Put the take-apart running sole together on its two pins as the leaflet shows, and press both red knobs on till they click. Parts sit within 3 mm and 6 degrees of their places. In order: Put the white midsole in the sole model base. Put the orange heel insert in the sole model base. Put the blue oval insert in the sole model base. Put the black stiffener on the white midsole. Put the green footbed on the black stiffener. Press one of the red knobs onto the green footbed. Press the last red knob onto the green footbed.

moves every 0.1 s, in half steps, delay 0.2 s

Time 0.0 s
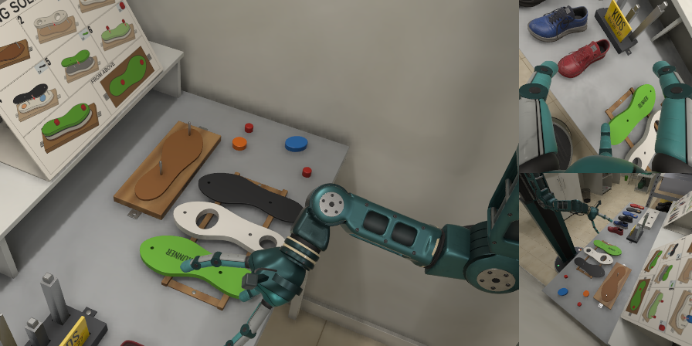C545 R496700377427568495489496599148t500416653i573542653m427542653e599664379

hold
R487488494502498504500t500506500i495497500m505497500
R469472485505494507500t500512500i490494500m510494500
R448454476507490511500t500511500i490494500m510494500
R430442469509486515500t500503500i499500500m501500500
R428442468510486516500t500506502i490494502m510494502
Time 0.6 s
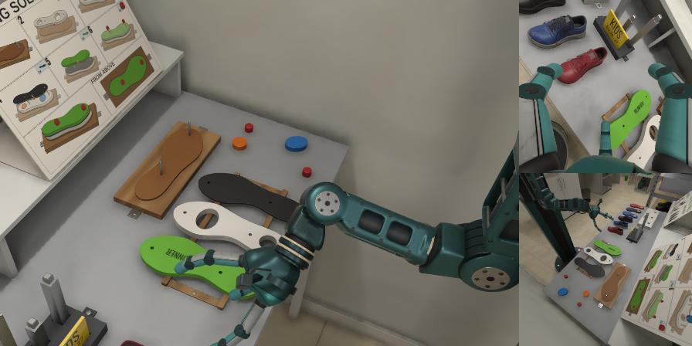C545 R488692373423564493484491598128t500427653i563536653m437536653e595664381

R440454472509490515500t500496500i498499500m502499500
R463472483514486511500t500501499i498499499m502499499
R485486493528478507500t500500499i501501499m499501499
R498496499546466507500t500514501i484491501m516491501
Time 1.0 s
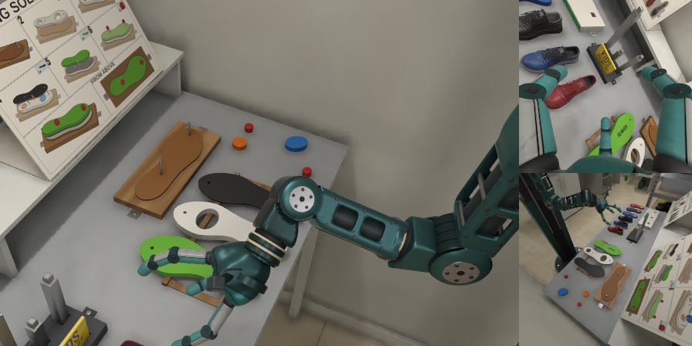C545 R477684368419558491477481595124t500427653i560534653m440534653e584663382

R502500501563454508500t500502500i501500500m499500500
R500500500575448509500i504502499m496502499
R500500500579446507500
R500500500579446507500
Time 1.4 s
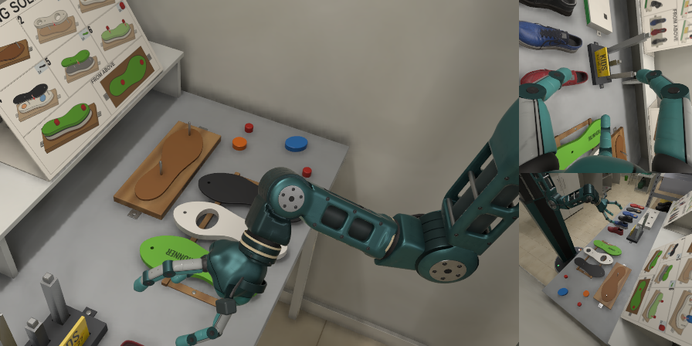C545 R477684368418557491453442567117t500432653i557533654m443533654e578662382

R500500500578446509500
R500500500578446509500
R500500500579446507500
R500500500579446507500
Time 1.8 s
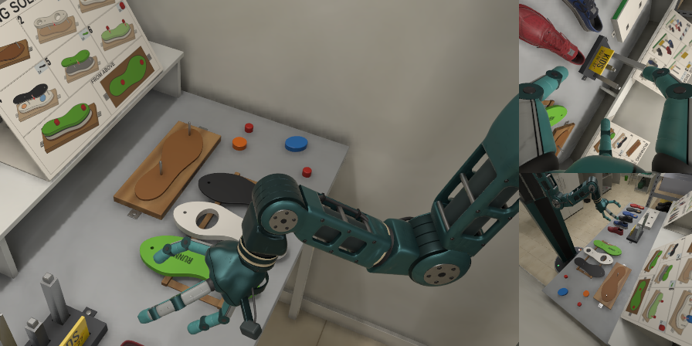C545 R477684368418557491444418493123t500430653i560535653m440535653e575662379

R500500500578446509500
R500500500578446509500
R500500500579446510500
R502500501579446510500
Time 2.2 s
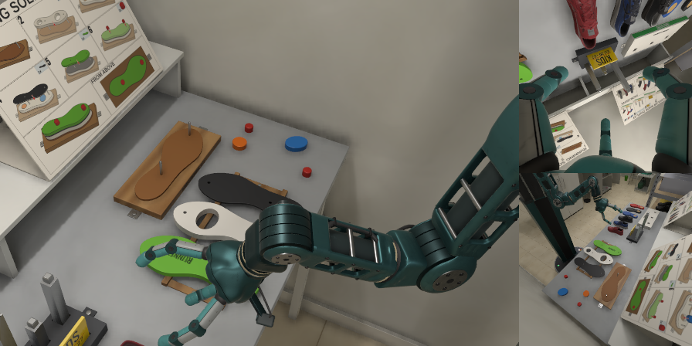C545 R477684368419557491465439429123t500430653i560535653m440535653e577662377

R502500501579446510500
R500500500579446510500
R500500500578446509500
R502500501568454509500
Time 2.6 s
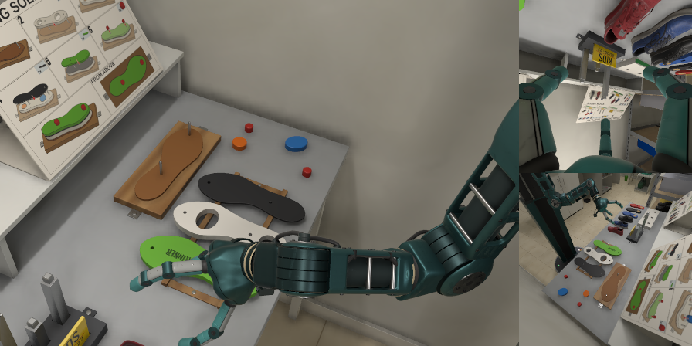C545 R477684368419558491499483401123t500430653i560535653m440535653e584663377

R503500500551464508500
R501500498530478504500
R500500500513492503500
hold
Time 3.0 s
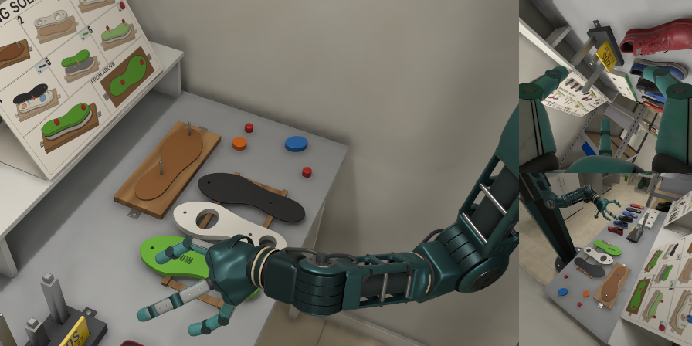C545 R477684368419558491526522406123t500430653i560535653m440535653e590664379

hold
hold
B504500496
B514500485
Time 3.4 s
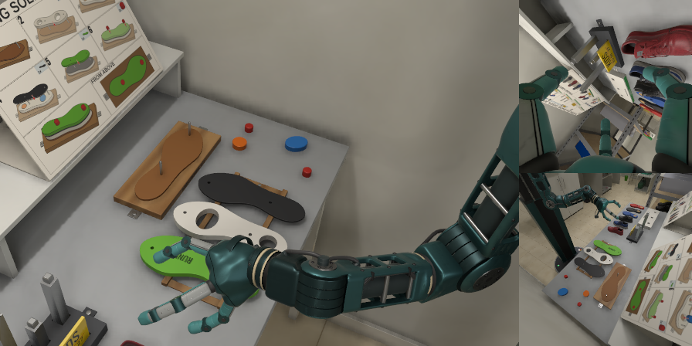C545 R477684368418557492526524406123t500430653i560535653m440535653e590664379

B528499469
R494504508 B541498454
B552497444
R492504509 B559497438
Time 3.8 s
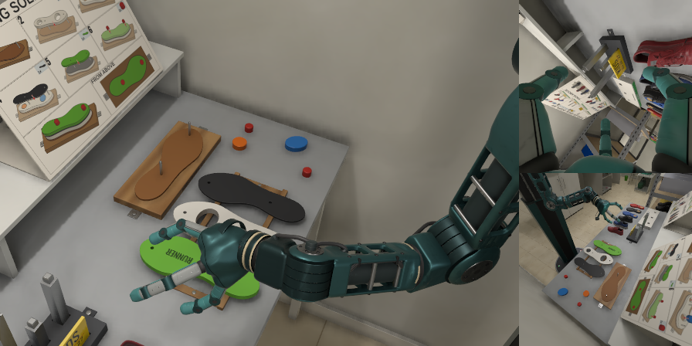C545 R470683385418557499518524405123t500430653i560535653m440535653e582664387

B562496434
B561496433
R504498501 B557497439
B550497448
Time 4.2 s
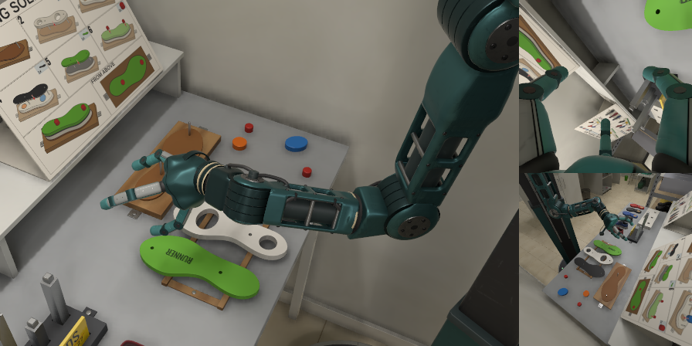C545 R454684430419557515499524403123t500430653i560535653m440535653e566664409

B539498457
R502498494500500500500 B527499472
B513499488
hold
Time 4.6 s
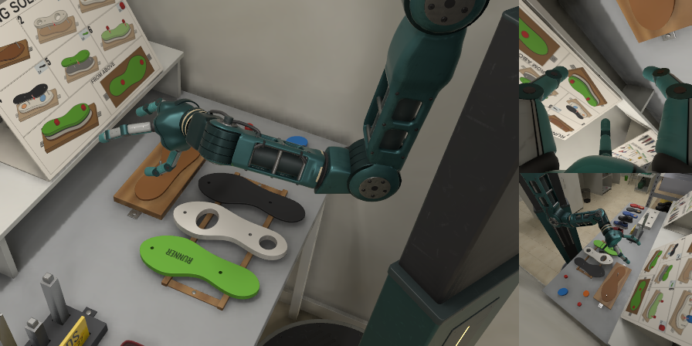C545 R449684461422558525487523404123t500430653i560535653m440535653e558664425

hold
hold
hold
hold
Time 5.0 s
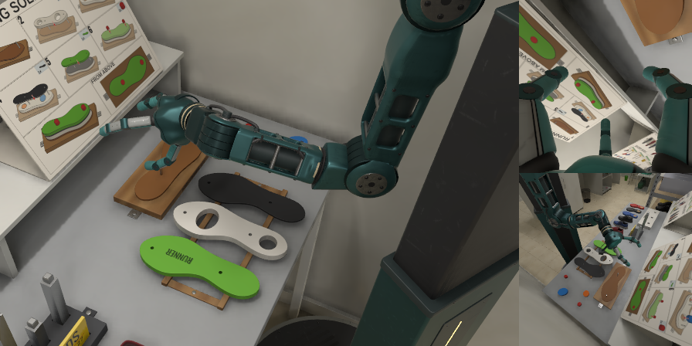C545 R450684460422557525486524404123t500430653i560535653m440535653e558664426

hold
hold
R501498496
hold
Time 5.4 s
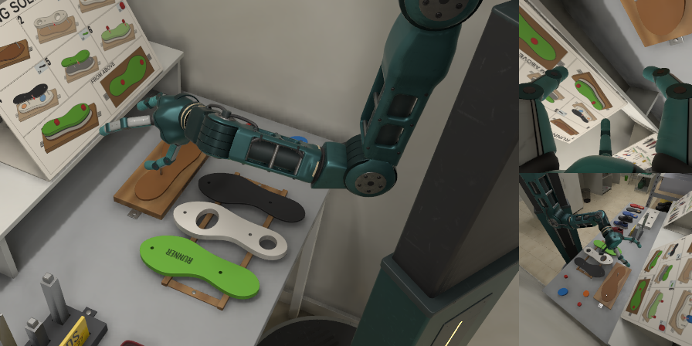C545 R450684461422557525486523404123t500430653i560535653m440535653e558664426

hold
R506506499502496494500
R514512496509492486500
R522518489512486479500
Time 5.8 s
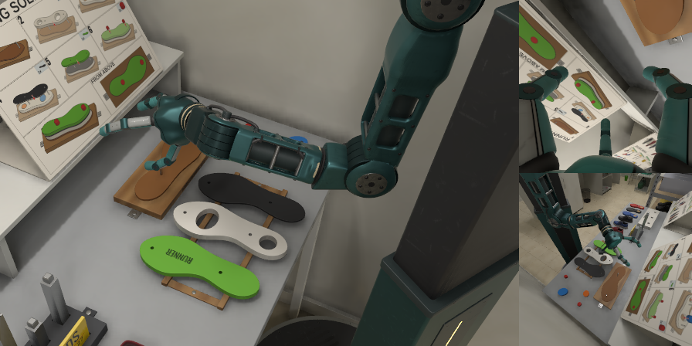C545 R451685461423559525489525404123t500430653i560535653m440535653e558664426

R527522486514482473500
R530524486516480471500
R527524486513478472500
R527526486513476472500
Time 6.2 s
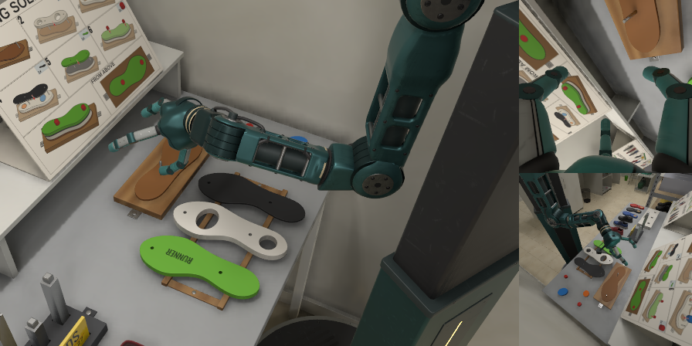C545 R457690458433571522508536407123t500430653i560535653m440535653e561664426

R527524486513476472500
R528524484511476473500
R528526484510474472500
R529526487507474472500
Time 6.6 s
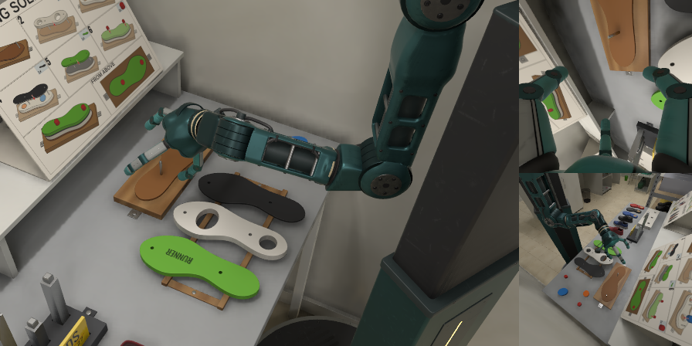C545 R462695455444581518529540413123t500430653i560535653m440535653e565664425

R529524487506472474500
R528526484506472474500
R528526484506472474500
R527526486506472474500
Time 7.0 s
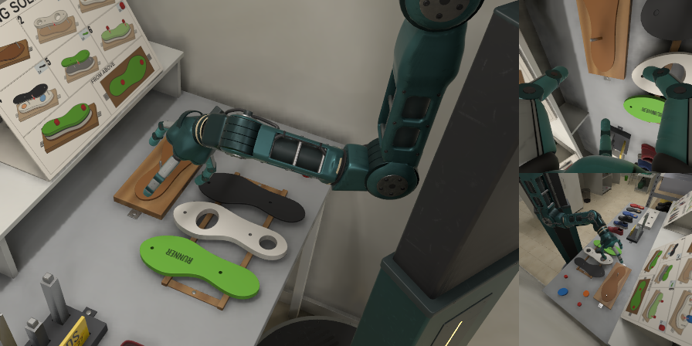C545 R468701451458590513553536423123t500430653i560535653m440535653e567664425

R527526486503470474500
R527526486502470476500
R529524487502470476500
R529524487499470476500
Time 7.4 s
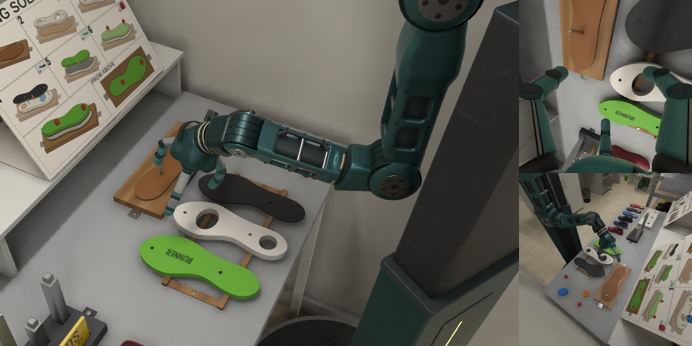C545 R476707448476597508577524440123t500430653i560535653m440535653e568664425

R527526486496470476500
R523522488498474480500
R518516491497478485500
R511510493498486490500
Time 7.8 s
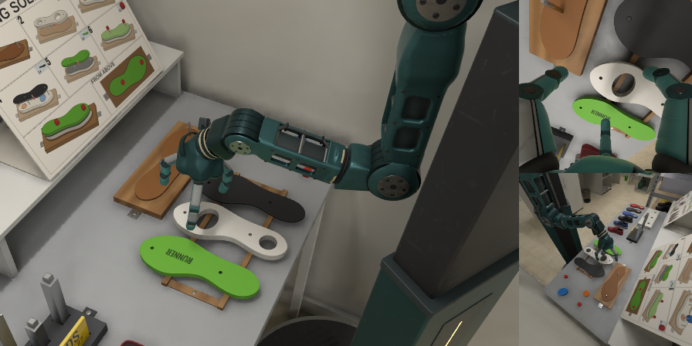C545 R481712445490599503590510457123t500430653i560535653m440535653e568664425

R504504498
hold
hold
R500518503499502494500t500502500i499499500m501499500
R501534506498502490500t500506500i496498500m504498500
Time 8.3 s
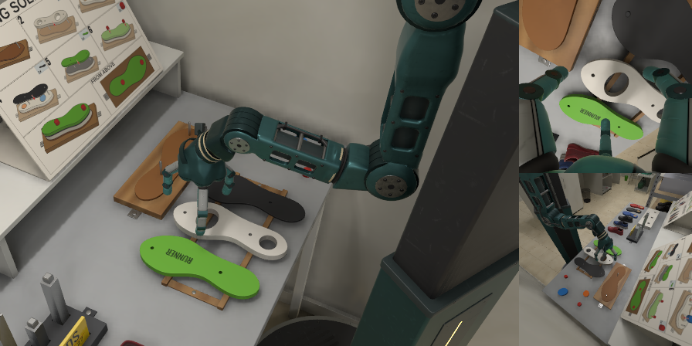C545 R482713444493600502592507461123t500430653i560535653m440535653e567664424

R499544507498502490500
R499544504498502493500t500503500i496498500m504498500
R499536502t500501500i496498500m504498500
R502524501t500501500i496498500m504498500
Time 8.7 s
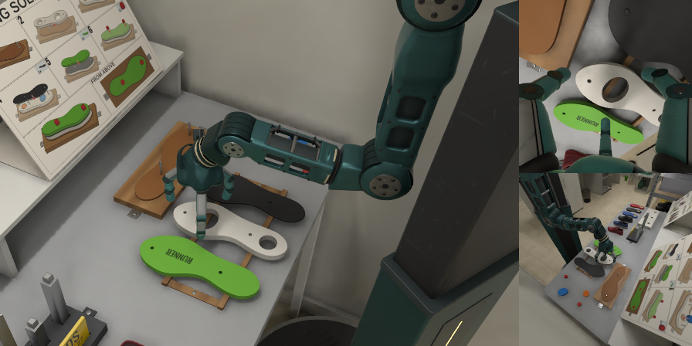C545 R483720445499600500592501460115t500435653i557533652m443533652e564664425

R502512501t500502500i496497500m504497500
Rt500503500i496497500m504497500
Rt500503500i496497500m504497500
Rt500503500i499500500m504497500
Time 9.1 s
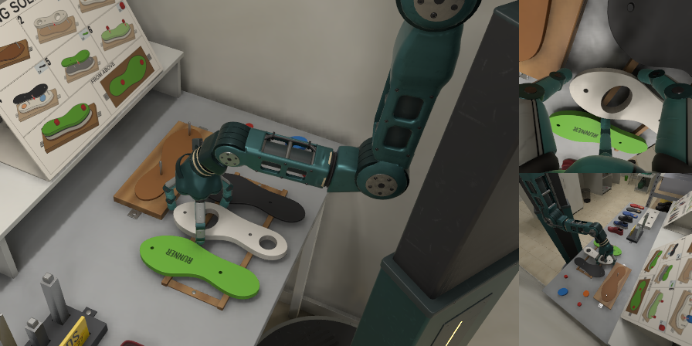C545 R483725445500600500591500460107t500437653i553530652m447530652e564664425

Rt500503500m500500501
Rt500504500
Ri493496500m507496500
Rt500508500i485492500m516491499
Rt500513499i480488498m521488497
hold
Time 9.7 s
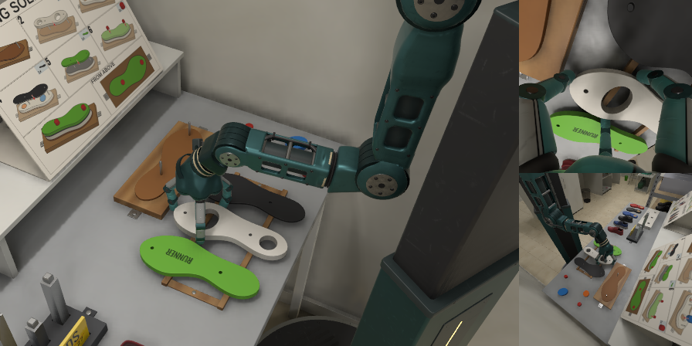C545 R483725445500600500591500460100t500442653i550529652m449529653e564664425

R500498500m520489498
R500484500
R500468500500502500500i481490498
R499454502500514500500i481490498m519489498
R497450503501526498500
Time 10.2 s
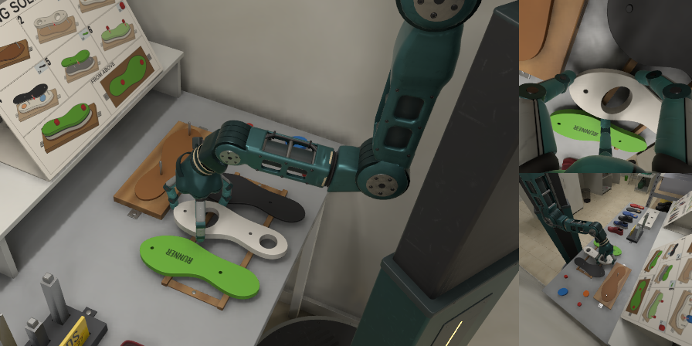C545 R483721445499600500591500458099t500443652i550529652m449529653e564664425

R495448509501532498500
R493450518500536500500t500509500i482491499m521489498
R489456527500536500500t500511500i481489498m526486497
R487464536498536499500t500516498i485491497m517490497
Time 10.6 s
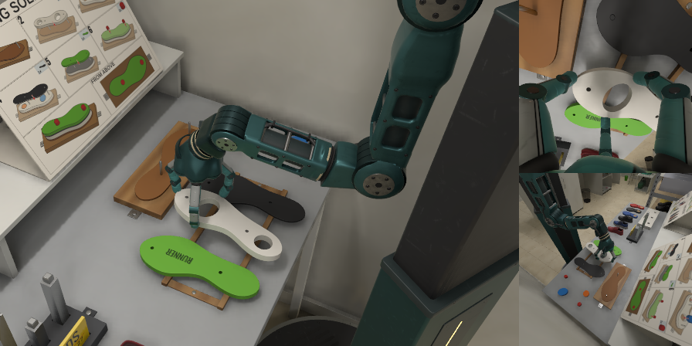C545 R482711447499600500580501440073t500451652i536521651m462522651e561664426

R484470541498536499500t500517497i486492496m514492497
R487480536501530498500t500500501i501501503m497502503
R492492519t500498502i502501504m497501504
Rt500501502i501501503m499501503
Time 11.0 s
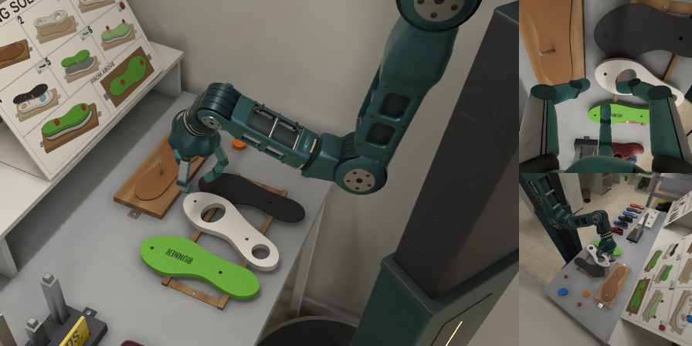C545 R479704456500600500561500421047t500463652i525514651m475514651e553663427

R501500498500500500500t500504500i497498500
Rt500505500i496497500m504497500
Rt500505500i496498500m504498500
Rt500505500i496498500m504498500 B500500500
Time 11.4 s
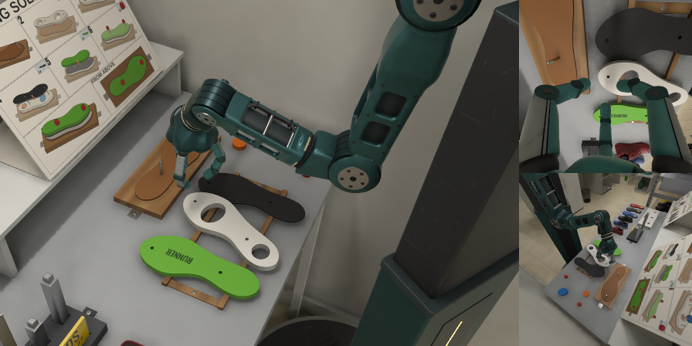C545 R479704456500600500561500421043t500466652i524514652m476514652e552663428

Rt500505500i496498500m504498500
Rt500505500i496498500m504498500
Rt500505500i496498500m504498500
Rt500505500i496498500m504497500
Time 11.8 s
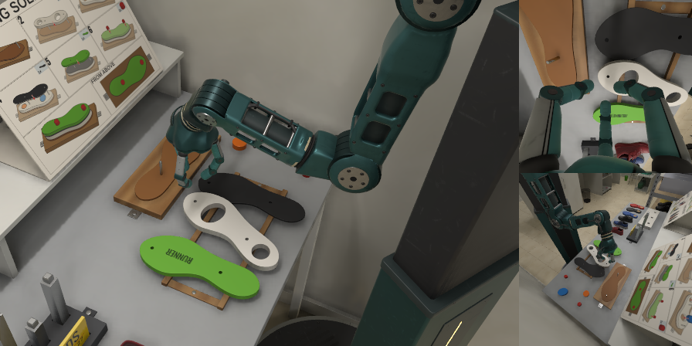C545 R479704456500600500561500421031t500473652i519511652m481511652e552663428

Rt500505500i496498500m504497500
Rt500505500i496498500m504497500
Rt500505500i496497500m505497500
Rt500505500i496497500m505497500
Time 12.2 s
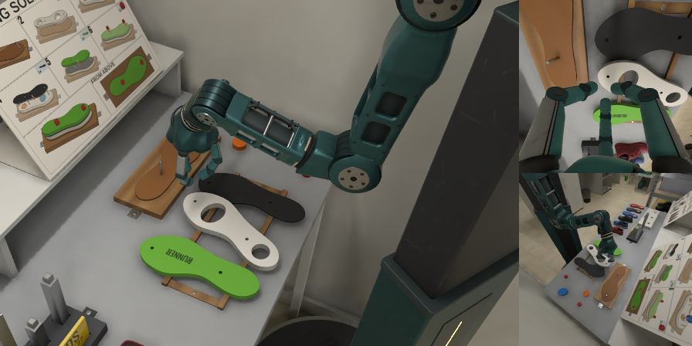C545 R479704456500600500561500421019t500480652i514508653m486508653e552663428

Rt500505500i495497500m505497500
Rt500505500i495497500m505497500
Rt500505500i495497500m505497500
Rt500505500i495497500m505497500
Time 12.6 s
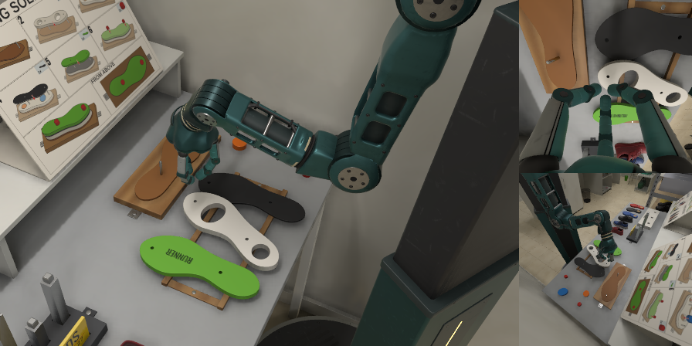C545 R479704456500600500561500421007t500485652i509505653m491505653e552663428

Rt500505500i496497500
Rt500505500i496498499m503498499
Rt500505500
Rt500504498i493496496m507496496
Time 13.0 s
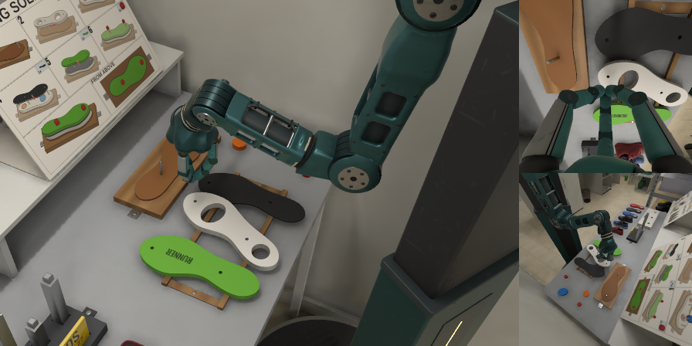C545 R479704456500600500561500421000t500491653i507504654m493504654e552663428

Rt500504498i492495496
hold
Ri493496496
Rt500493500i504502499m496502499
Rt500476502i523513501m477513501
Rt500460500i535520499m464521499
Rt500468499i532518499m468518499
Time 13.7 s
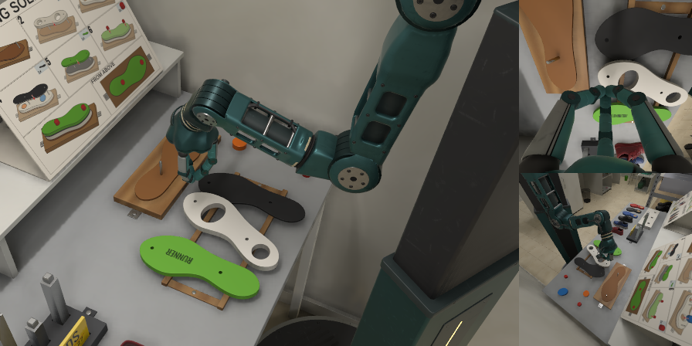C545 R479704456500600500561500421013t500483654i512507654m488507654e552663428

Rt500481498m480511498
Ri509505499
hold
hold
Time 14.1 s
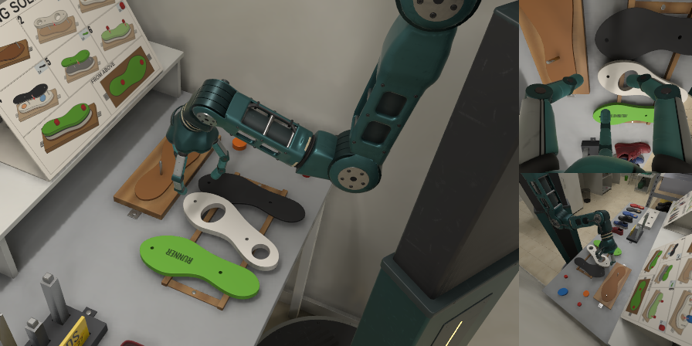C545 R479704456500600500561500421081t500451653i542524653m458524653e552663428

hold
R515516491503492497500t500497500i503501500m498501500
R529532480505482497500t500492500i507504500m493504500
R536538475505478497500t500487500i512507500m488507500
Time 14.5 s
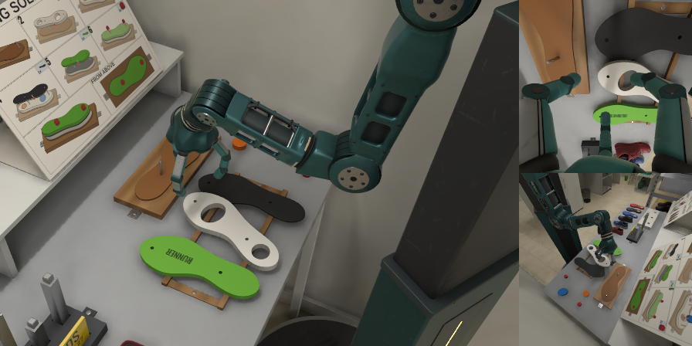C545 R481707454501600501564500423088t500448653i545526653m455526653e553663427

R533534478504482495500t500484500i515508500m485508500
R520520488503488497500
hold
R500502500
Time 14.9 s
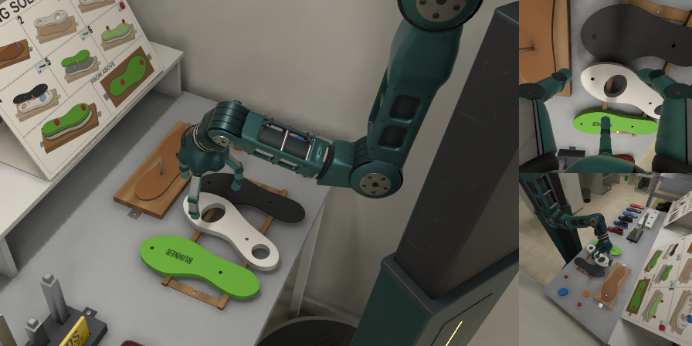C545 R486712451503600504572501431119t500432653i559534653m441534653e561664426

hold
R501502498t500508500i499499500m501499500
R500516497t500507500i497498500m503498500
R500534497t500504500
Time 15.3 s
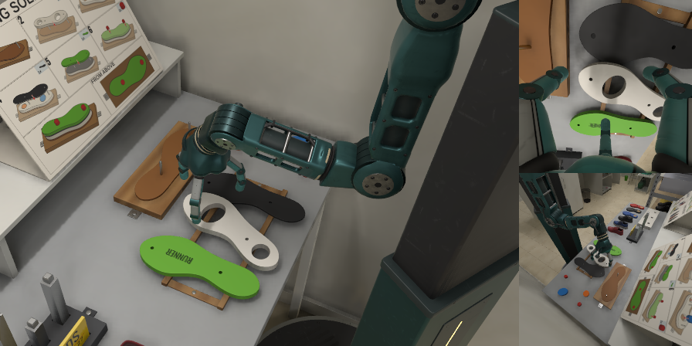C545 R486713451503600504572501431120t500435653i560535653m440535653e562664425

R500544497500502500500i497498500m504498500
R500544500i497498500m504498500
R500536500t500501500i497498500
R502526501i497498500m504498500
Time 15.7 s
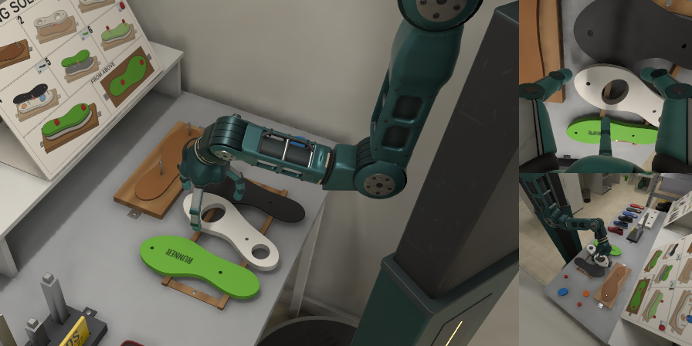C545 R486721450504600504572500431113t500436653i557533653m444532653e562664425

R502514501t500502500i497498500m504498500
R500504500t500503500i497498500m504498500
Ri496498500m504498500
Rt500503500m504498500
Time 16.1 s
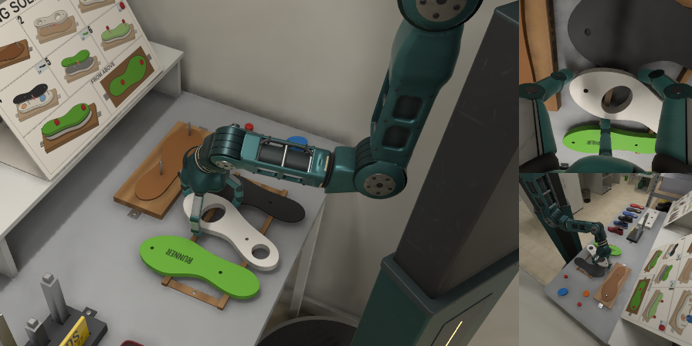C545 R486724450503600504572500430105t500439653i553531653m447530652e562664425

Ri496498500m504497500
Rt500500499i501500500m501500500
Rt500503500i494496500m507496500
Rt500509500i486492500m514492500
R500498500t500514500i481489499m520489499
R500482500
R499464502500502500500
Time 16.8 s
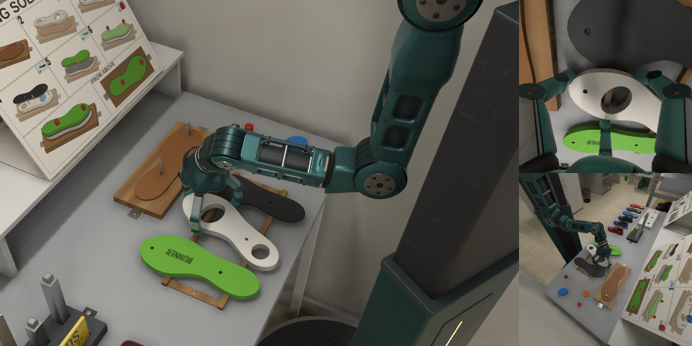C545 R486724450503600504572500430100t500441653i550529653m449529652e562664425

R497450503500514500500
R495442509502528501500
R489442517500534503500
R483446527499538502500
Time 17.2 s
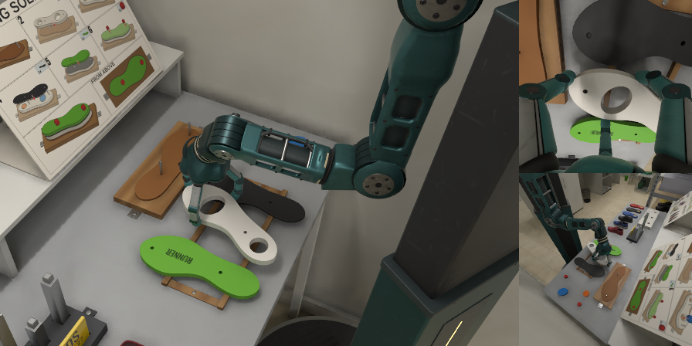C545 R486715451503600504564502423100t500442653i550529653m449529652e561664426

R478456539499540502500
R472466547499538502500
R470476553500538500500
R469484554500538500500
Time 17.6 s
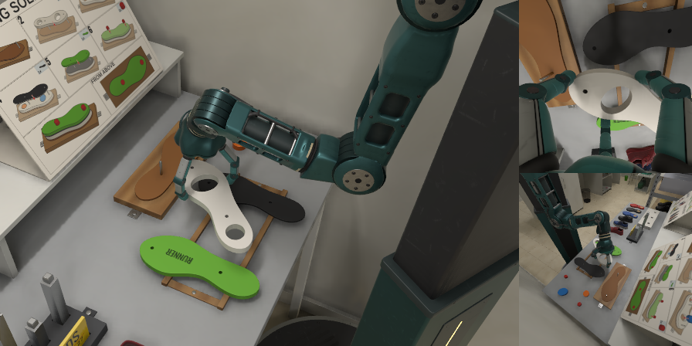C545 R481704460502600503537502407100t500442653i550529653m449529652e551663428

R469492554499538502500
R467496556499538502500
R467498556500538503500
R467498556500538503500
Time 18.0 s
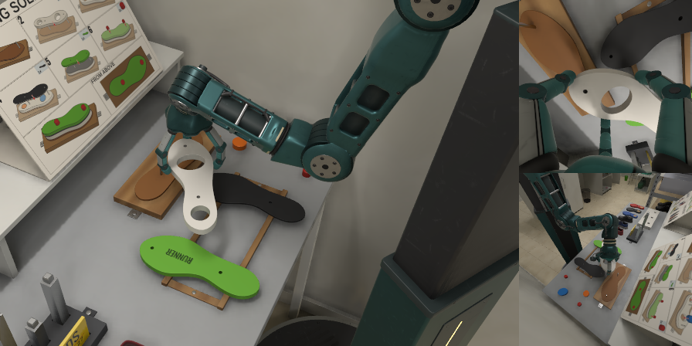C545 R475703471501600501512501401100t500442653i550529653m450529652e538660433

R467498556499538502500
R467498556500538500500
R469498557500538500500
R469498554499538502500
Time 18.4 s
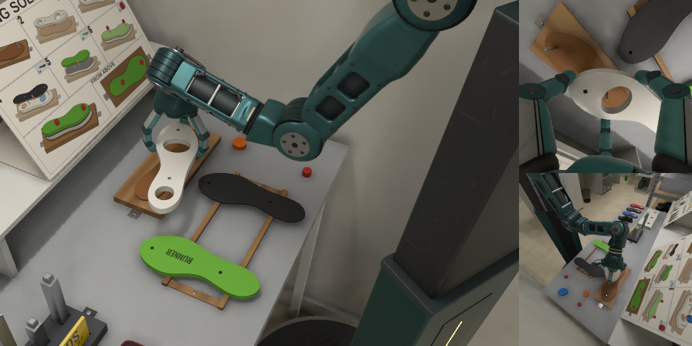C545 R468703483501600501483501401100t500442653i550529653m450529652e525654440

R473498545499532502500
R481498533499524502500
R490498518
R498498506502504501500
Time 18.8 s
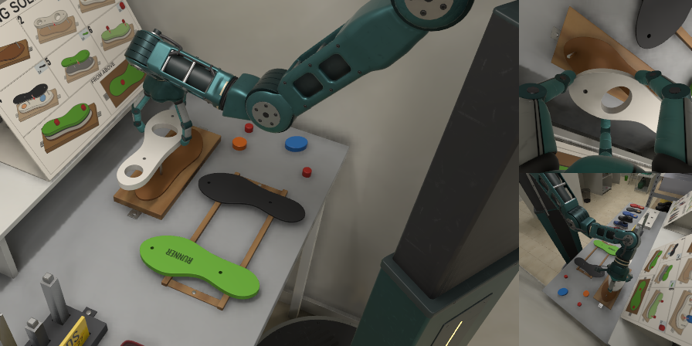C545 R462703494500600500459500409100t500442653i550529653m450529652e515646448

hold
hold
R516508513
R533520526497500500500
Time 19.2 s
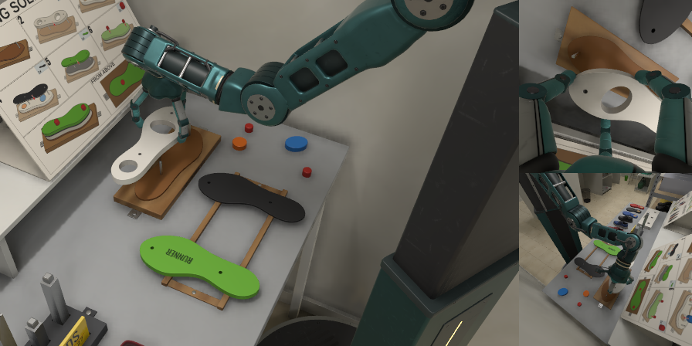C545 R462703494500600501459501409100t500442653i550529653m449529652e514646449

R543528535
R542530537
R528528523499500502500
R509522508
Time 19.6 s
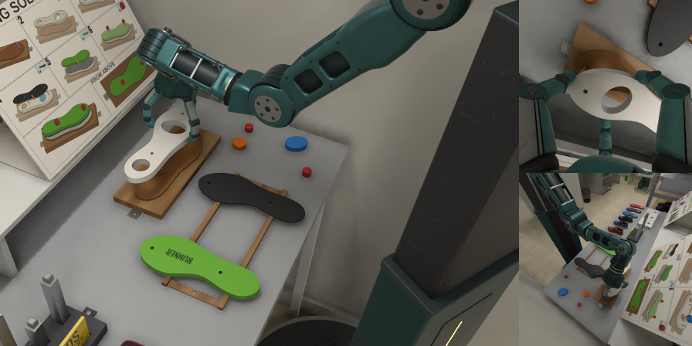C545 R471709501500600499459499409100t500442653i550529653m450529653e519648451

R502518501
R500514500
R500510500
hold
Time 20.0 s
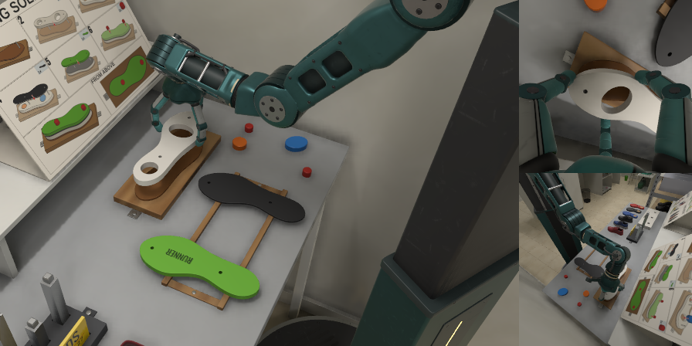C545 R471713501499600499459499409100t500442653i550529653m450529652e520649451

hold
hold
R501522498t500506500i491495500m509494500
R501544498t500499500i500500501m500500501
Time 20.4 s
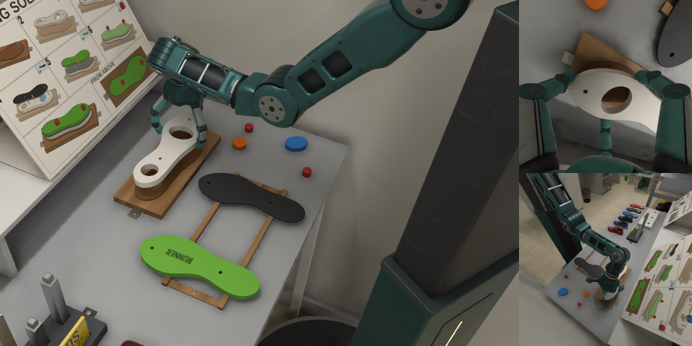C545 R471713502499600499459499409100t500442653i550529653m449529653e520648451

R500542500i501500500m499500500
R498528499t500499500i501501500m499501500
R498514499t500498500i502501500m499501500
R501504498500500500500t500497500i502501500m498501500
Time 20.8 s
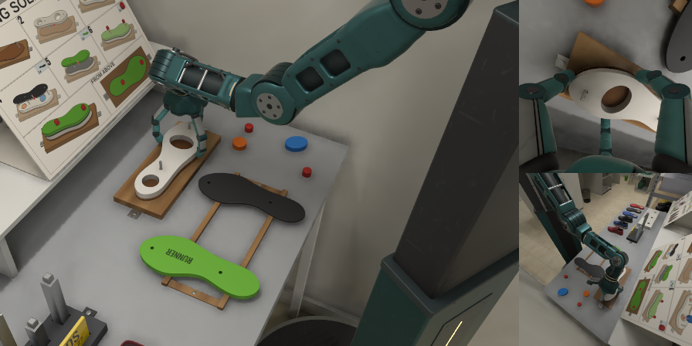C545 R471722501499600499459499409104t500440653i552530653m447530653e519647452

Rt500491500i507504500m494504500
Rt500493500
hold
Ri502501499
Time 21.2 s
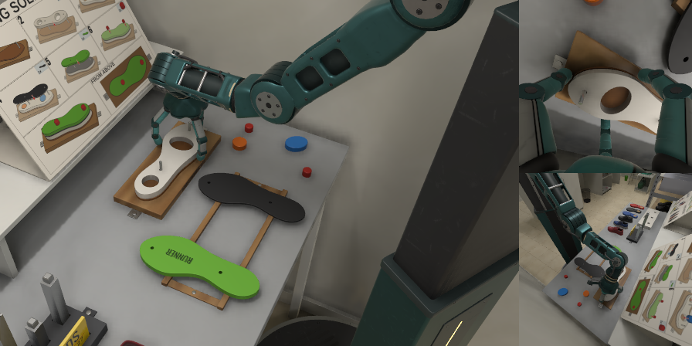C545 R471722501500600499459499409117t500432653i557533653m443533653e519647452

R500496500t500508499i500500499m501499499
R500478500503502503500t500514499i494497499m506496499
R504458501505502507500t500512500i490494500m510494500
R517446504511504514500i489494500m511494500
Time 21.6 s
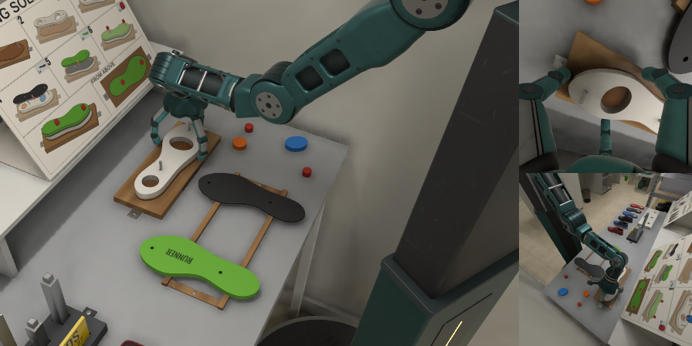C545 R471719501498600500458500409107t500442652i556532652m445532652e519648452

R535444505518508520500t500491500i489494500m511494500
R558456508521510522500i490494500m510494500
R575472512520510519500i490494500m511494500
R584496517509510505500t500497500i490494500m510494500
